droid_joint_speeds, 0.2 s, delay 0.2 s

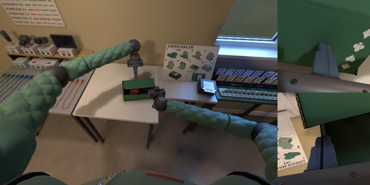R joints 35 43 -71 118 -26 -63 84, 730 -111 110, 95 11 -29, -11 99 2, 2. L joints 68 21 -77 76 95 -104 62, 791 19 155, -50 -5 -87, -11 99 0, 0. Torso joints 760. Base. Head 0 50. Camera 142 -2 754, 64 0 -77, 0 -100 0

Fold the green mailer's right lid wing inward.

[0.00, 0.00, 0.00, 0.00, 0.00, 0.01, 0.01, 1.00, -0.01, -0.01, 0.00, 0.00, -0.01, 0.00, 0.01, 1.00, 0.000, 0.001, -0.001, -0.01, 0.00, 0.00]
